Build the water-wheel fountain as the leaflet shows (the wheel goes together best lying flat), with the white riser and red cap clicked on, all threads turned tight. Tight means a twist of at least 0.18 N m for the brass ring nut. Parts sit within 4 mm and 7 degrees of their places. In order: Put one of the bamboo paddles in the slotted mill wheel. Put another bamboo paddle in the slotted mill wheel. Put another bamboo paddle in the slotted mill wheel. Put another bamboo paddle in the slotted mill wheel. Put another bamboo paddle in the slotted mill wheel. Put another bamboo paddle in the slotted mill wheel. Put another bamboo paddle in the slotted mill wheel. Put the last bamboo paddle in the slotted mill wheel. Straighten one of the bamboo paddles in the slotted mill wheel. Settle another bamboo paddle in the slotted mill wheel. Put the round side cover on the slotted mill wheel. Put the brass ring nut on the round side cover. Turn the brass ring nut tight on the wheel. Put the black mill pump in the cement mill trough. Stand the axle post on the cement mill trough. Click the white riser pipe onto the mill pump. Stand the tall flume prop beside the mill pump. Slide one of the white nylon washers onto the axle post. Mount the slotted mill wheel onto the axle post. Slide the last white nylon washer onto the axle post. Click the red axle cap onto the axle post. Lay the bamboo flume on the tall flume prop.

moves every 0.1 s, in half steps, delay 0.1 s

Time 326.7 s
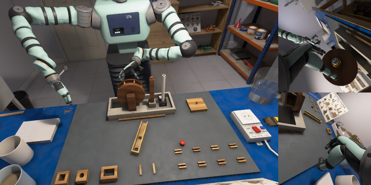C541 R404624382500600500563500422021t513516591i514562591m505537562e352539449 L477623421519528406598504521076t513506604i518419607m503416606e557590438

L520380472521470528500i500506499m500512500e500518510
L540404448521466531500t500497498i500511500m500512500e515504510
L561436420521464531500t500493499i500511500m500505500
L573466405520468529500t500490500i500505500m500505500
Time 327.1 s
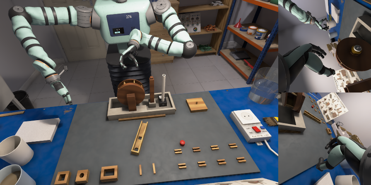C541 R404624382500600500563500422021t513516591i514562591m505537562e352539449 L482597413532551420586519546050t513494605i518430605m504433606e558592440

L578486399520470527500t500497500i500502500
L580492397520470527500t501488499i500509499m500507499e555458515
L577494397520472527500t500497500i500501500m500501500e545460514
L578496396518472525500t500491499i500505499m500502499e532470511
